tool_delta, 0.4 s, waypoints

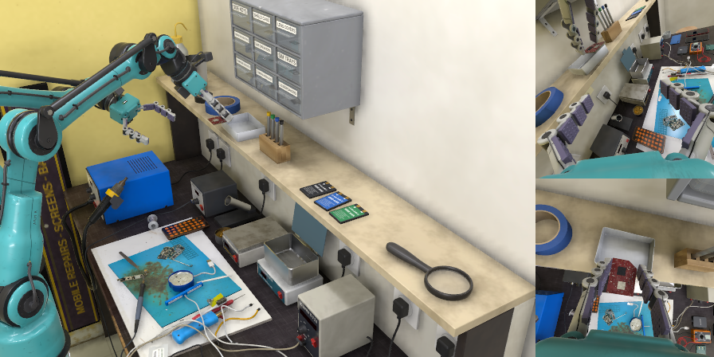R -153 602 1485, 55 80 25, 42 0 -91, 48. L -339 661 1511, 84 36 -42, -50 19 -84, 116. Camera 1035, -2 48 87, 100 4 0

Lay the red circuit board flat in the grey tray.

R513502516501499500495 L500500500500500500500
